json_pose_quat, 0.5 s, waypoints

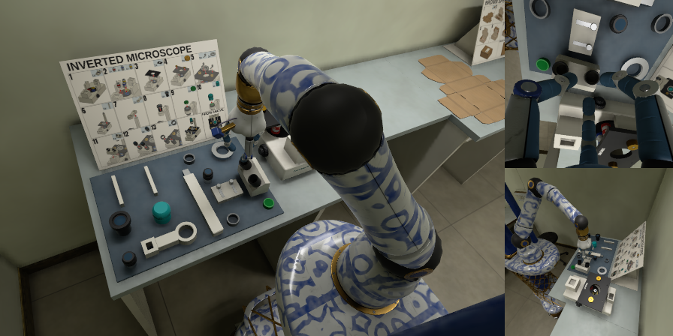R 459 123 155, 0 0 -100, 97 -26 0, 34, tips 0 -25 146, 22 12 146, -22 13 146. Base. Camera 11 409 754, 50 -37 -78, -44 -89 14
{"arm": {"position": [0.459, 0.123, 0.155], "rotation": [0.001, -0.793, -0.609, -0.001], "gripper": 0.034, "thumb": [0.000, -0.025, 0.146], "index": [0.022, 0.012, 0.146], "middle": [-0.022, 0.013, 0.146]}, "base": [0.000, 0.000, 0.000]}

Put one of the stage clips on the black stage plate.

{"arm": {"position": [0.453, 0.184, 0.106], "rotation": [0.003, -0.505, -0.863, -0.002], "thumb": [0.000, -0.026, 0.146], "middle": [-0.022, 0.012, 0.146]}}
